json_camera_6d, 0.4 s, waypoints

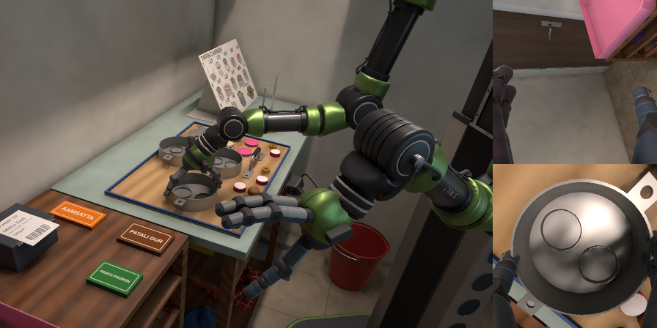R -156 67 1105, -26 72 64, 86 -14 50, 126, tips 0 -72 146, 12 81 143, -12 81 142. L -3 115 488, -90 38 -20, 20 78 59, 126, tips 0 75 145, 12 -74 147, -12 -74 147. Base. Camera 663, 12 -86 -49
{"right": {"position": [-0.156, 0.067, 1.105], "rotation": [-0.446, -0.678, 0.584, 0.857, -0.137, 0.496], "gripper": 0.126, "thumb": [0.000, -0.072, 0.146], "index": [0.012, 0.081, 0.143], "middle": [-0.012, 0.081, 0.142]}, "left": {"position": [-0.003, 0.115, 0.488], "rotation": [-0.378, -0.496, 0.782, 0.198, 0.782, 0.591], "gripper": 0.126, "thumb": [0.000, 0.075, 0.145], "index": [0.012, -0.074, 0.147], "middle": [-0.012, -0.074, 0.147]}, "base": [0.000, 0.000, 0.000]}

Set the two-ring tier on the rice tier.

{"right": {"position": [-0.147, 0.029, 1.103], "rotation": [-0.446, -0.677, 0.586, 0.857, -0.136, 0.497], "gripper": 0.121, "thumb": [0.000, -0.033, 0.151], "index": [0.012, 0.049, 0.152], "middle": [-0.012, 0.051, 0.151]}, "left": {"position": [-0.004, 0.115, 0.488], "rotation": [-0.378, -0.495, 0.782, 0.198, 0.782, 0.591], "gripper": 0.126, "thumb": [0.000, 0.075, 0.145], "index": [0.012, -0.074, 0.147], "middle": [-0.012, -0.074, 0.147]}, "base": [0.000, 0.000, 0.000]}
